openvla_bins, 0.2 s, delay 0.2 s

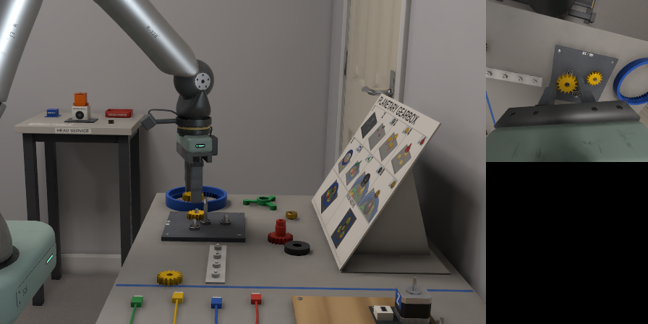R -98 62 1219, -2 97 22, -30 -22 93, 40. Base. Camera 422, 2 -97 -22

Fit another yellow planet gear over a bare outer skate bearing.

128 128 128 128 128 128 71 128 128 128
